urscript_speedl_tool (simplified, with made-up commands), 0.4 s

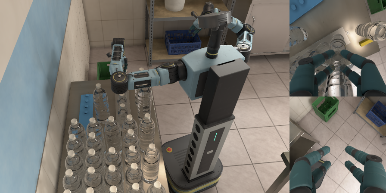R 359 1008 1596, -23 91 36, 69 -11 72, 31, tips 19 -23 131, 19 23 131, -19 23 131, -19 -24 131. L -139 1119 1286, 0 100 0, 40 0 91, 11, tips 19 13 130, 19 -14 130, -19 -13 130, -19 13 130. Base. Camera 1371, 1 72 69, 100 -1 0

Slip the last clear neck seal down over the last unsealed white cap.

right: speedl(in_tool([0.000, 0.000, 0.000, 0.00, 0.00, 0.00]), a=5)
right: rq_move(185)
right: set_thumb([0.000, 0.000, 0.000])
right: set_index([0.000, 0.000, 0.000])
right: set_middle([0.000, 0.000, 0.000])
right: set_ring([0.000, 0.000, 0.000])
left: speedl(in_tool([0.000, 0.001, 0.029, 0.00, 0.00, 0.00]), a=5)
left: rq_move(255)
left: set_thumb([0.000, 0.000, 0.000])
left: set_index([0.000, 0.000, 0.000])
left: set_middle([0.000, 0.000, 0.000])
left: set_ring([0.000, 0.000, 0.000])
set_base([0.000, 0.000, 0.000])
